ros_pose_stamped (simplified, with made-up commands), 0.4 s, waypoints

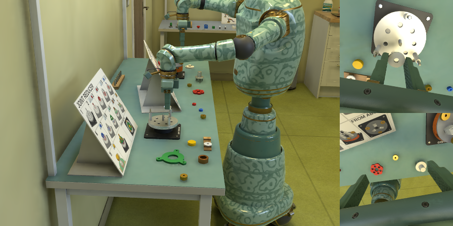R 398 -241 1079, 0 -1 -100, -9 -100 1, 110. L 546 386 947, 0 -1 -100, -17 -98 1, 30. Base. Camera 727 1929 1538, -11 -92 -37, -99 12 2
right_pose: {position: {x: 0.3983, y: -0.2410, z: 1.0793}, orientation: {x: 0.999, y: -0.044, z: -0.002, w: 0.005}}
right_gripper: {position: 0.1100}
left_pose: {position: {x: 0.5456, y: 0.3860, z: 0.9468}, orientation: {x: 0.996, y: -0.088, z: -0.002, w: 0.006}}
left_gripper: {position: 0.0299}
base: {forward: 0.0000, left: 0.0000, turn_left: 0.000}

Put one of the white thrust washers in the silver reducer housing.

right_pose: {position: {x: 0.3981, y: -0.2408, z: 1.0793}, orientation: {x: 0.999, y: -0.044, z: -0.002, w: 0.005}}
left_pose: {position: {x: 0.5601, y: 0.3778, z: 0.9260}, orientation: {x: 0.996, y: -0.087, z: 0.002, w: 0.004}}
left_gripper: {position: 0.0000}
base: {forward: 0.0002, left: 0.0002, turn_left: 0.000}
